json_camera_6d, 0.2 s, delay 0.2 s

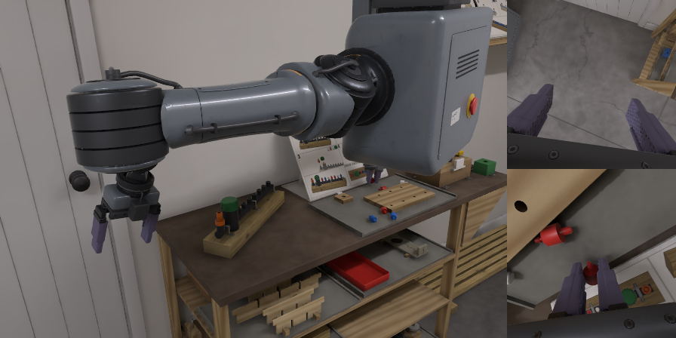R 468 40 1661, 3 76 65, -100 6 -2, 19. L -264 142 852, -29 86 41, 74 -7 67, 94. Base. Camera 692, -5 -93 -36
{"right": {"position": [0.468, 0.040, 1.661], "rotation": [0.051, 0.652, -0.757, -0.998, 0.056, -0.019], "gripper": 0.019}, "left": {"position": [-0.264, 0.142, 0.852], "rotation": [-0.607, -0.498, 0.619, 0.740, -0.070, 0.669], "gripper": 0.094}, "base": [0.000, 0.000, 0.000]}

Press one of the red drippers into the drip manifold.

{"right": {"position": [0.421, 0.013, 1.623], "rotation": [0.391, 0.588, -0.708, -0.919, 0.200, -0.341], "gripper": 0.010}, "left": {"position": [-0.264, 0.142, 0.852], "rotation": [-0.607, -0.498, 0.619, 0.739, -0.070, 0.670], "gripper": 0.094}, "base": [0.000, 0.000, 0.000]}
